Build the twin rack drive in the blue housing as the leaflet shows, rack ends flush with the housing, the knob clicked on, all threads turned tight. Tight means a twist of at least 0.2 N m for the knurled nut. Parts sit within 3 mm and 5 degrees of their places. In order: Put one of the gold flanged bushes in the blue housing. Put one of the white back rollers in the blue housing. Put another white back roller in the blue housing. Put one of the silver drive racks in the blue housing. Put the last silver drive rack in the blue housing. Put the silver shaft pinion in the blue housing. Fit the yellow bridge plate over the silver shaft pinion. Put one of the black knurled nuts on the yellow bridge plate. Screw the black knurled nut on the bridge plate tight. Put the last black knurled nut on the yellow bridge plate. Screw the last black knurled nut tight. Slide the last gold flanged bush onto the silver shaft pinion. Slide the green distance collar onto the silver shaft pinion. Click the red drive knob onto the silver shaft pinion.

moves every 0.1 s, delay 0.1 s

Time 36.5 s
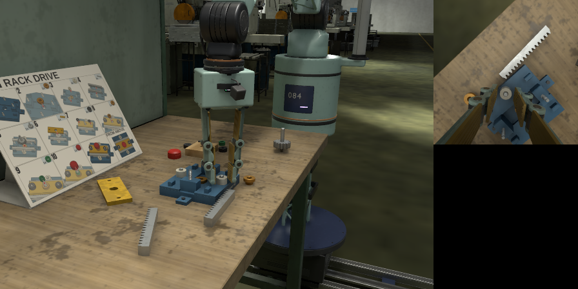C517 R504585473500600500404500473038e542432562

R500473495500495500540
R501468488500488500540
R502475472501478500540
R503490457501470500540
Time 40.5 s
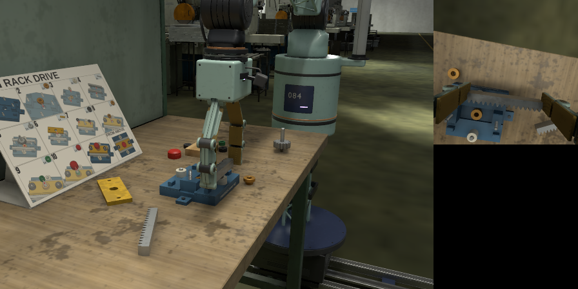C517 R504577458499600498462498408150e544443557

R493498544503503499500
R496512528
R498520512
R499517503
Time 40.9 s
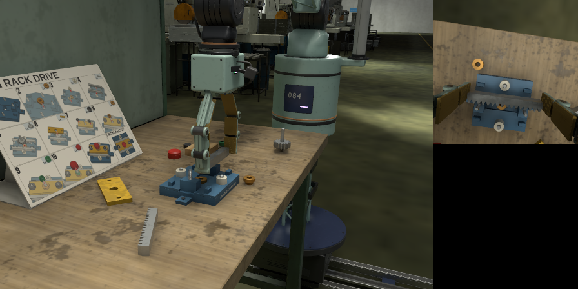C517 R502579474500600499459499409150e541427565

R500508500
hold
hold
hold
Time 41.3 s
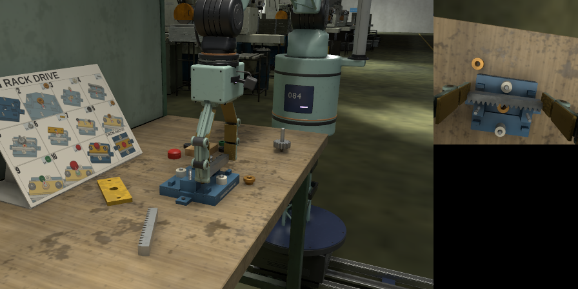C517 R502582475500600500459500409150e540431564

R500500500
R500502500
R500503500
R500504500
